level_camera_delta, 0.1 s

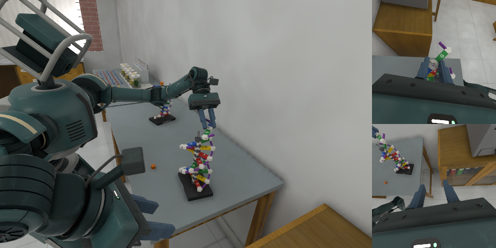R -35 296 222, 58 70 43, 59 0 -81, 44. L 98 336 641, 20 70 -69, -96 0 -28, 24. Base. Camera 1429, 2 46 89, 100 -4 0

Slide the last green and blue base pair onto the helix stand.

R500500500 L491493495500500500491 B500500500
